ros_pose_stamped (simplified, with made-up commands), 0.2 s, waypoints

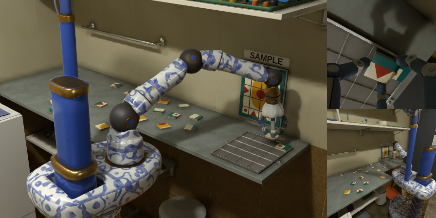R 599 -302 53, 12 -5 -99, 8 -100 6, 51, tips 0 -30 146, 32 19 146, -29 17 146. Base. Camera -815 -1154 838, 63 67 -39, 73 -68 1
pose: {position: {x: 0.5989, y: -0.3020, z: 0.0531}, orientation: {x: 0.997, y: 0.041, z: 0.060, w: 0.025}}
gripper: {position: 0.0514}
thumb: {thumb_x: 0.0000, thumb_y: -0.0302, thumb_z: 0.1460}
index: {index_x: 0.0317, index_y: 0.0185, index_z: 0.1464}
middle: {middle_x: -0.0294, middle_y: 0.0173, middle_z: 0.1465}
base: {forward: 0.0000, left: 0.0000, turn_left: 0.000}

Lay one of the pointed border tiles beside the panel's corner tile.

pose: {position: {x: 0.5983, y: -0.3023, z: 0.0300}, orientation: {x: 0.996, y: 0.023, z: 0.074, w: 0.036}}
gripper: {position: 0.0362}
thumb: {thumb_x: 0.0000, thumb_y: -0.0282, thumb_z: 0.1460}
index: {index_x: 0.0198, index_y: 0.0152, index_z: 0.1434}
middle: {middle_x: -0.0175, middle_y: 0.0151, middle_z: 0.1435}
